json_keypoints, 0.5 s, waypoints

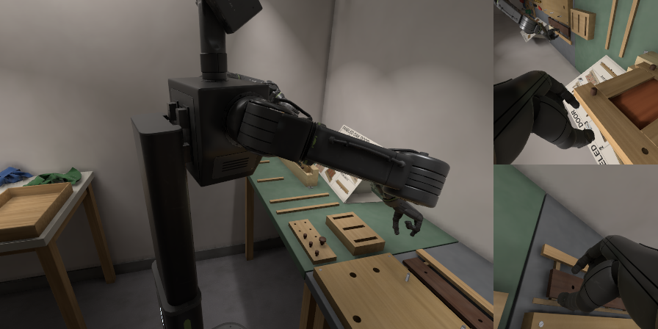R 570 -279 114, -9 -12 -99, 77 -63 1, 19, tips 13 17 105, 13 61 105, 5 37 62, -9 34 55, -18 33 50. L 640 388 339, 78 -9 -62, 25 95 17, 22, tips 13 -15 105, 13 -63 106, 5 -37 62, -8 -34 55, -18 -33 50. Base. Camera -198 -630 640, 44 81 -39, 88 -48 0
{"right": {"points": [580.3, -265.1, 232.2, 554.6, -266.6, 113.4, 585.1, -291.6, 113.7], "thumb": [13.1, 17.0, 104.8], "index": [12.9, 61.1, 105.3], "middle": [5.4, 36.9, 61.9], "ring": [-8.6, 33.9, 55.4], "little": [-18.3, 33.0, 50.2]}, "left": {"points": [547.3, 398.8, 414.2, 645.6, 408.1, 342.9, 635.2, 368.2, 335.6], "thumb": [13.1, -15.2, 104.7], "index": [12.9, -62.9, 105.6], "middle": [5.1, -36.6, 62.2], "ring": [-8.1, -33.9, 55.3], "little": [-17.9, -32.9, 50.1]}, "base": [0.0, 0.0, 0.000]}

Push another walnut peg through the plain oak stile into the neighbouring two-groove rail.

{"right": {"points": [581.6, -262.8, 231.9, 555.3, -264.8, 113.1, 586.4, -290.3, 113.5], "thumb": [13.2, 16.7, 104.8], "index": [12.8, 61.5, 105.1], "middle": [5.4, 37.1, 61.7], "ring": [-8.6, 34.0, 54.9], "little": [-18.2, 33.0, 50.3]}, "left": {"points": [533.4, 398.7, 387.8, 637.9, 395.2, 326.8, 630.6, 363.9, 324.5], "thumb": [13.1, -22.1, 104.8], "index": [13.0, -54.3, 105.7], "middle": [4.8, -37.0, 61.4], "ring": [-8.1, -33.3, 55.5], "little": [-17.7, -32.9, 50.3]}, "base": [-0.2, -0.4, 0.000]}
